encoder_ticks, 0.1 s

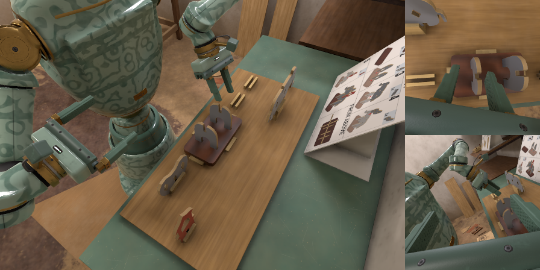R joints 35 38 7 109 -86 109 -65, 413 -212 318, -9 99 -7, 96 7 -26, 110. L joints 114 36 -105 133 -143 93 67, 449 111 170, 48 -5 -87, -10 -99 0, 40. Torso joints 290. Camera 771 -308 681, -42 41 -81, 75 66 -5
2446,2478,2123,3293,1064,3286,1308,110,3345,2461,849,3557,417,3111,2810,40,290

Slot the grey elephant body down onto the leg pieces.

2441,2478,2119,3288,1061,3287,1299,110,3347,2538,852,3548,467,3020,2671,40,294
